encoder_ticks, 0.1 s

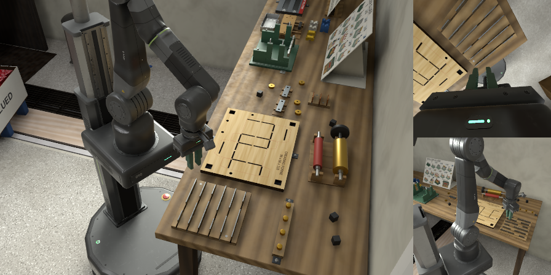R joints -13 14 112 0 54 18, 385 6 142, 0 0 -100, -9 -100 0, 17. Torso joints 474. Base. Camera 1048 -541 1039, -55 49 -68, 67 74 0
1904,2210,3323,2048,2657,2248,17,474,0,0,2048

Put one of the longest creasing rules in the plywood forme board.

1907,2222,3334,2048,2634,2342,17,474,0,0,2048
